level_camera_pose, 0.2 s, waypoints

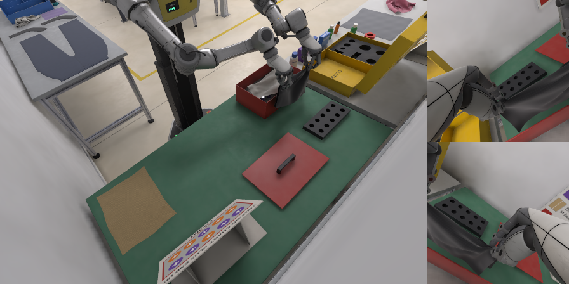R 252 702 848, 7 99 -8, 65 -10 -75, 0, tips 17 43 133, 26 57 135, 6 60 134, -11 47 60. L 400 706 973, 6 100 -7, -65 10 75, 0, tips 18 -46 134, 26 -59 137, 6 -62 133, -11 -47 60. Base. Camera 1727, -9 79 61, 99 11 0
R563676462507599492565490425000t500500500i500500500m500500500r500500500 L600677493506600493435510575000t500500500i500500500m500500500r500500500 B500500500

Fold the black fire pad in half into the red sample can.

R559679466507599492565489425000t501511496i499494497m500496498 L596680498507599492435511575000t501487495i497511496m500501500r500501500
